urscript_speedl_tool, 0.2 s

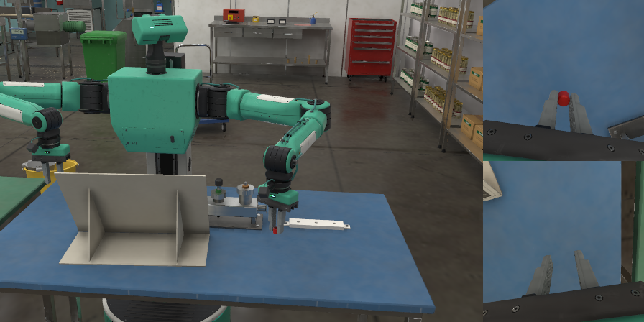R -614 662 1593, 1 100 0, -100 1 8, 33. L 113 687 1323, 0 100 -1, -77 0 64, 17. Base. Camera 1634, 1 34 94, 100 -2 0

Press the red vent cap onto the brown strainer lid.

speedl(in_tool([0.000, 0.000, 0.000, 0.00, 0.00, 0.00]), a=5) # right
rq_move(179) # right
speedl(in_tool([-0.108, 0.183, -0.096, 0.04, 0.01, 0.00]), a=5) # left
rq_move(254) # left
set_base([0.000, 0.000, 0.00])
